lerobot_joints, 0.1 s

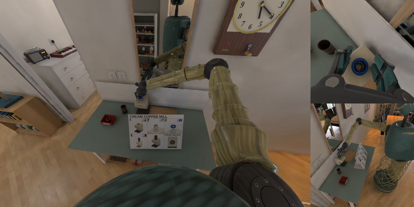R joints 99 38 59 95 56 45 72, 918 -177 980, 60 6 -80, 10 -100 0, 64. Torso joints 777. Base. Head -21 44. Camera 127 -31 1629, 67 -26 -70, -36 -93 0
{"j1.pos": 98.9, "j2.pos": 38.3, "j3.pos": 59.0, "j4.pos": 95.4, "j5.pos": 55.5, "j6.pos": 45.1, "j7.pos": 72.3, "grip.pos": 57, "t1.pos": 776.6, "forward.pos": 0.0, "left.pos": 0.0, "turn_left.pos": 0.0, "pan.pos": -21.3, "tilt.pos": 44.2}

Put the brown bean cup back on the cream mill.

{"j1.pos": 98.9, "j2.pos": 38.3, "j3.pos": 59.1, "j4.pos": 95.5, "j5.pos": 55.6, "j6.pos": 45.1, "j7.pos": 72.3, "grip.pos": 80, "t1.pos": 776.6, "forward.pos": 0.0, "left.pos": 0.0, "turn_left.pos": 0.0, "pan.pos": -21.2, "tilt.pos": 44.2}
